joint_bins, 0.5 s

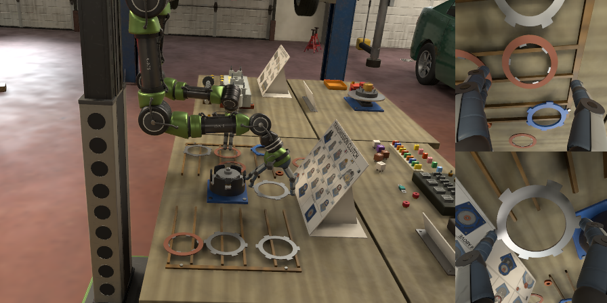R joints -1 -3 97 -16 -57 -155, 511 -238 911, 0 0 -100, -94 34 0, 126, tips 0 -66 146, 12 80 142, -12 104 128. L joints -12 -15 105 -40 -92 -88, 368 234 892, 0 0 -100, 15 99 0, 126, tips 0 75 145, 12 -74 147, -12 -74 146. Torso joints 781. Base. Camera 293 -1649 1650, 3 92 -40, 100 -1 5

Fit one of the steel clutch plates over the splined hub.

72 94 176 84 83 204 255 128 128 128 128 128 128 128 128 128 128 128 128 128 128 128 255 128 128 128 128 128 128 128 128 128 128 128 128 128
